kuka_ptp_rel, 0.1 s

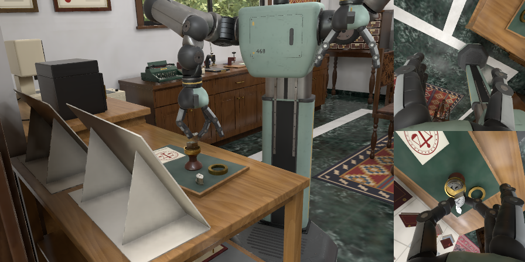R joints 109 24 -116 92 -72 17 30, 562 -135 131, 0 -1 -100, -61 79 -1, 15, tips 0 -16 145, 23 82 144, 0 16 146, -23 78 145. L joints -16 137 40 126 -71 43 -113, 403 270 331, 0 0 -100, 0 -100 0, 126, tips 0 76 145, 23 -74 147, 0 -74 147, -23 -74 147. Torso joints 724. Base. Camera 1417 333 447, -84 -45 -30, -46 89 -6

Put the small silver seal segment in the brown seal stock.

R: PTP_REL {A1 0.73, A2 -0.30, A3 -1.58, A4 0.15, A5 1.41, A6 0.70, A7 1.22}
R: GRIP(0.4)
L: PTP_REL {A1 -0.02, A2 -0.05, A3 0.02, A4 0.11, A5 0.04, A6 -0.08, A7 0.10}
